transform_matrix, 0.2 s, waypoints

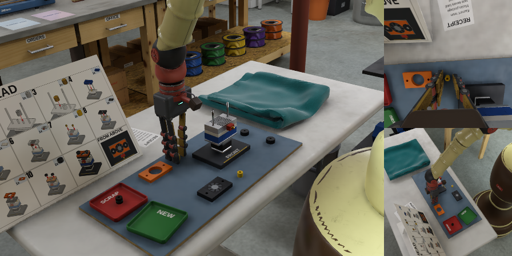R 639 -215 31, 0 0 -100, -12 -99 0, 26. Camera 4 551 631, 53 -70 -47, -81 -58 -6
matrix: 0.992 -0.123 0.003 0.639 -0.123 -0.992 -0.001 -0.215 0.003 0.001 -1.000 0.031; gripper: 0.026

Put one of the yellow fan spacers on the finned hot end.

matrix: 0.992 -0.123 0.003 0.639 -0.123 -0.992 -0.002 -0.215 0.004 0.001 -1.000 0.031; gripper: 0.009
